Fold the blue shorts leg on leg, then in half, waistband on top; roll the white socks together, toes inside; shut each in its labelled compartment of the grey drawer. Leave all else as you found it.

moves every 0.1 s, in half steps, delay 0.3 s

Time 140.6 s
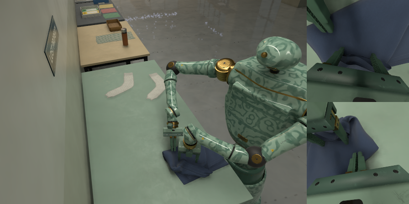C538 R519737433499573432400500502004e525660533 L537737418499600500599501484080e603689386

L502498482500492500500
L502498482500492500500
L502498485499492499500
R501502501 L502496485499494499500
L501496483500494500500
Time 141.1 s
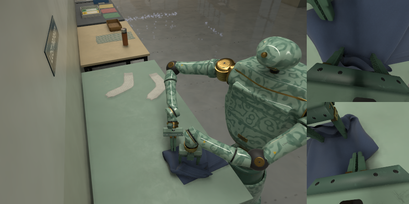C538 R519737433499573431400500502004e525660533 L538737413499600500600501490080e604689382

L501496483500492500500
L502496485500492500500
L502496487500494500500
L502496487500494500500
L502496487500494500500
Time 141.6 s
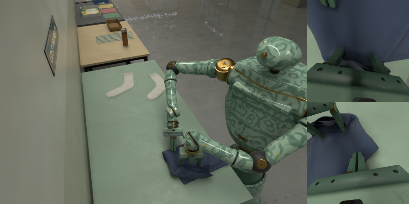C538 R519737433499573432400500502004e525660533 L538736409500600500600500497080e605689380

L500498492
hold
hold
L501498501
hold
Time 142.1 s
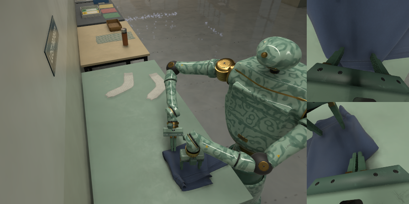C538 R519737433499573432400500502004e525660533 L539736406500600500600500502080e605689377

R500500500501500499505 L501496499
R500478503 L501474499
R500454506500500500505 L502450496
R498444507501502501500 L505446493500496500500
R497450511504506499507 L505452490501490501500
R493454517507510496500 L506456489504480502500
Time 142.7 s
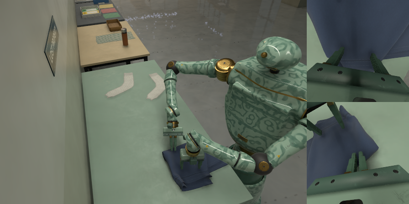C538 R519735434499573432400500502008e526659534 L539733406500600500600500502080e605688377

R490456522510514496507 L508458488506474500497
R487458530511516498500 L512460484506472500500
R484460539511518498508 L518462481506472503500e512490465
R479460546511518498500 L522464477506470503500e516492461
R478462550513518496507 L525466477507470502497
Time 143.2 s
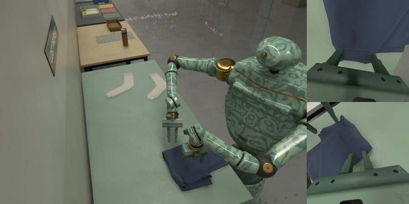C538 R517721438495577436400501509026e528653540 L540720403498600502599501515077e604683370

R473466557513518496500 L527468473507470502500
R470470562511516498507 L530472470507470502500
R470474568511516498500 L534476469506472500500
R467478570510516496506 L536480468506472500500
R465482575510516496500 L537484467507472502500
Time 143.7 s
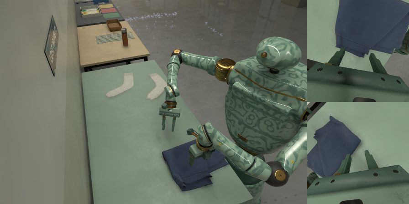C538 R511710451487583447404502527041e535648549 L546710396494600507590503543074e609680358

R465486575511516498505 L537488467507474502497e542500463
R465492575511514498500 L537492467506476500500e543502467
R468496569510512496500 L536496468503478500500e540500469
R482500543506508497500 L522498480503488500500
R494500514
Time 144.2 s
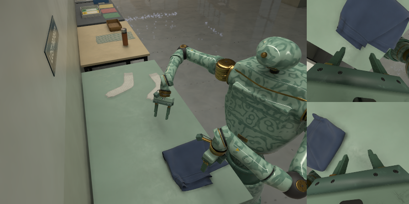C538 R502705471482589458409501541059e544645558 L556705387489599511575501566071e620677346

hold
R500500500
hold
hold
hold
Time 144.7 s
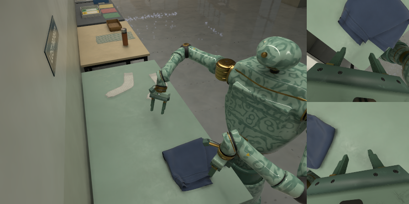C538 R497704480481591463412501547059e548644560 L560704383487598512568500573071e626677341

R516502482504490502500 L513504491500494503497
R536506465506480503500 L525506480501488504496
R545506457507474502500 L530506476503486506500
R545506457508474503497 L530506476501486507500
R542508457508474503500 L531508475501486507500
R545508454507472502500 L534508475503486506496
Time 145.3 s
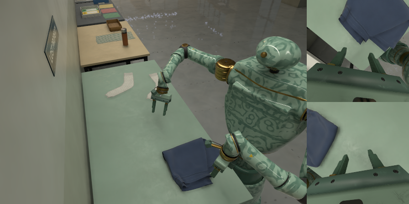C538 R501705477483591463408499540059e546645559 L563705381485598511565501576067e629678340

R549508453507470502500 L534508475503484506500e552518489
R549508453508470503500 L535508474503484506497e554518491
R549510453508470503500 L535508474503484506500
R551510452508470503497e457502447 L536508471501484507500
R551508449510470502500 L536508471502484509500
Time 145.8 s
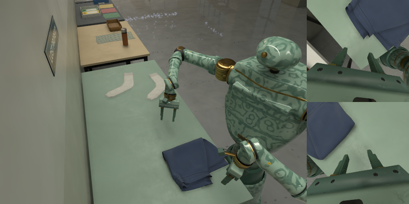C538 R513707464490594467401494514056e537646552 L572707374477597511553503585063e643682335

R551508449510468502500 L537508472502482509496
R551510449508468503500 L538508471503482506500
R552508450508468503500 L538508471503484506497
R552508450508468503500 L537508469502484509500e569504505
R552508447508468503497 L537508469502482509500e569502508
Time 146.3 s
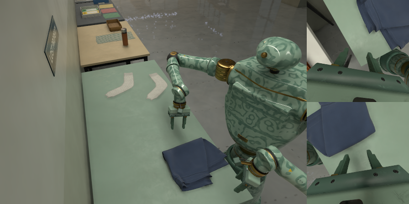C538 R526710451495596473401491487053e525648536 L581709366469595509540505592056e661685333

R551510449510468502500 L538508471501482507500
R549510450510468502500 L536508471501484507496
R551508452508468503500 L536510471504484507500
R548508451508470503497 L537510472504482507497
R548508451508470503500 L537508472501484507500
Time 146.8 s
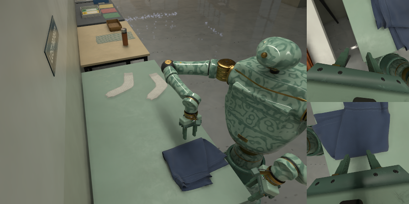C538 R541713436500598482412491453050e516650513 L592712357461592504522505598053e680685334

R546508453507470502500 L534506472501484507500e562468512
R546508456507472502500 L533506473504484507500e557464513
R545508457508472503500 L533506473503486506496e553456508
R542506457507472502500 L533508473501486507500e548450508
R540506458506474503497 L530506476501486507500
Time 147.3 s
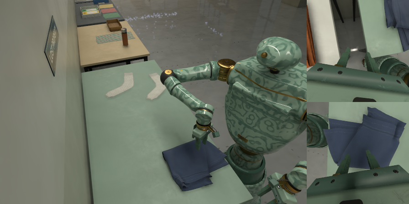C538 R555716422501600490430494429047e515650487 L602715349454589500505503600046e698677337

R540506461506476503500 L528504480503488506500
R536506465506478503500 L526506482503488506500
R521502478503486500500 L516504488
hold
hold
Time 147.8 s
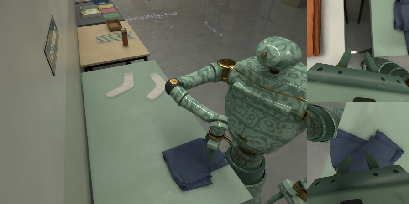C538 R567718410500600498451498413044e521651466 L611717342449586495491501600042e711664339

hold
hold
B500497499
B500493496
B500488493
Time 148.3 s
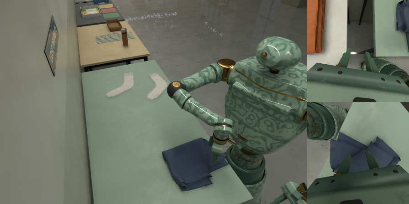C538 R569718407500600499456500410044e523651462 L613717340448585494488500599042e714664341

R500500503 B499482490
B499477487
B499473485
B498468483
B498463480
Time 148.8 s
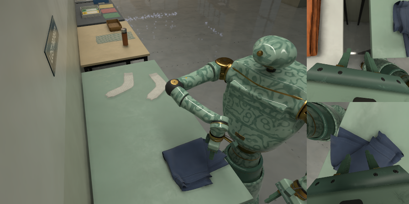C538 R565718413500600500454500411044e520651468 L607717345448585495490500600042e708664344

B498459477
B498455475
B498451473
B497448471
B497445470
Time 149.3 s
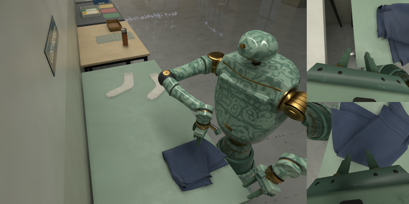C538 R552718434500600499448500415044e511651493 L589717363447585499497500600042e689664355

B497443469
B496440467
B496438466
B496437465
B496436464
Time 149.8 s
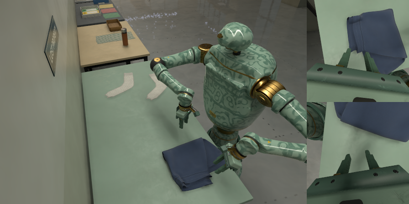C538 R536718466500600499440500420044e500651532 L566717391447585504507500600042e662664376

B496435464
B496434464
B496435465
B496436465
B496436465
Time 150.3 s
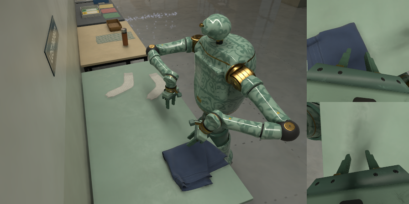C538 R519719510500600499429500429044e493651581 L539717432449585511521500598042e632664404

B497437466
B497440467
B496442468
B497445469
B497448471
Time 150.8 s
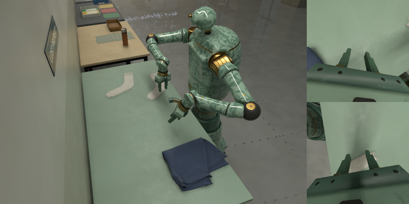C538 R508718562500600499420499440044e492652631 L516717482451585518535500594042e606664436

B497451473
L501500499 B498454475
B498458477
B498462479
B499467482
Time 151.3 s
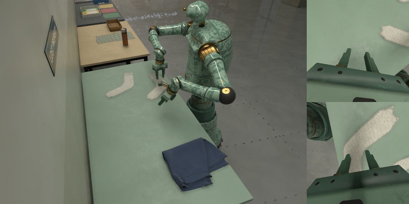C538 R505719602500600499413500450044e497652673 L503717522453585524546500589042e587664466

B499472485
B499476487
B499481489
B499487492
B500492496
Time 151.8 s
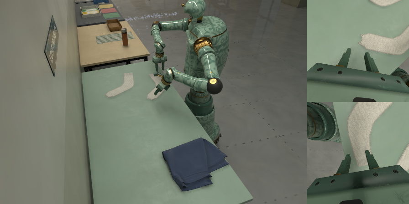C538 R505719629500600499410499457044e503652700 L497717549455585527552500585042e577664487

hold
B503498500
B508496500
B514494500
B519492500
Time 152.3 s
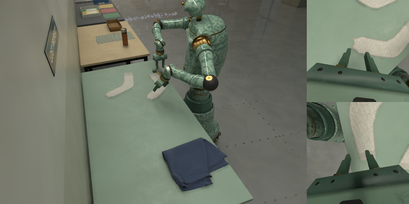C538 R506719638500600499409499459044e505652709 L496717558456585529554500584042e574664494

B523490500
B525489500
B525488500
B524489500
B522490500
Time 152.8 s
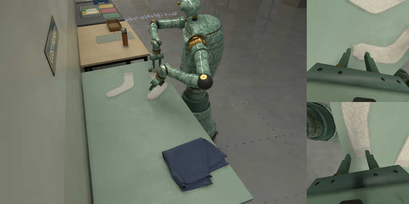C538 R498718642500600499409499459044e497651713 L488717562456585529555500584042e566664499

B518492500
B513494500
B507496500
hold
hold
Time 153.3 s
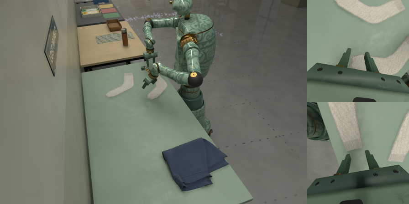C538 R485719648500600499409500459044e485651719 L476717568456585529555500584042e554664505

hold
hold
hold
hold
hold
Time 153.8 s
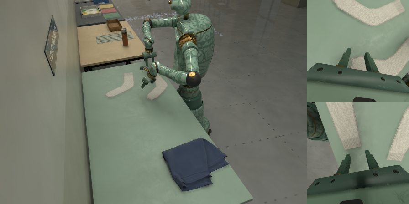C538 R484718649500600499409500459044e483651721 L474717569456585529555500584042e552664506

R514512498 L517510498500500500497
R526524496 L534524496
R530530494 L540530496
R529534496500498500497 L536534495
R523538498 L530538497500498500500
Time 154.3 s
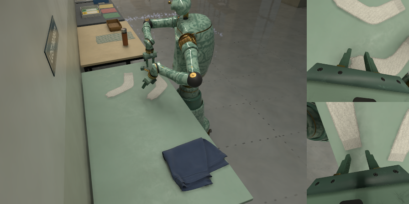C538 R485720649500600499409500459044e483652720 L475718569456585529555500584039e554666506

R517540498 L524540497
R511540498 L516540499500498500497
R507542499 L507542499
R503542500501500499500 L503542497
R500536500 L501536499
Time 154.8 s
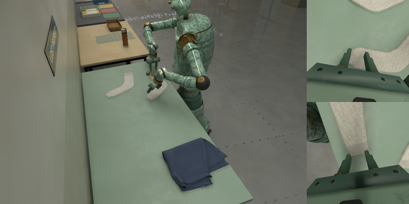C538 R492731648500600500409500458041e484659718 L485730568455585528554500584039e567674511

R500522500 L501522501
hold
hold
hold
L501500499
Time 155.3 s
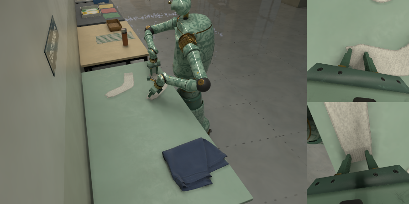C538 R493740648501600500409501458041e485666717 L485739568455585528553500585036e570680514

R501502501 L501502499
R501504501 L500504500
R500504500 L499504501
R500504500 L500504500
R500504500 L501504499
R500504500 L501504501
